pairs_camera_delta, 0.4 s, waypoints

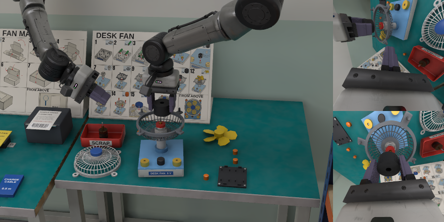R -13 -18 1425, 3 87 50, -98 -8 20, 49. L -181 -37 1458, 83 55 9, -51 68 53, 0. Base. Camera 873, -3 -87 -49

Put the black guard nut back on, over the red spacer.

R: position x=-6 y=+10 z=+4 rotation rx=-0.3 ry=-3.6 rz=-2.0 grip=-9 | L: position x=+1 y=+0 z=-1 rotation rx=+0.0 ry=+0.1 rz=-0.2 | base forward=+0 left=+0 turn_left=+0.0
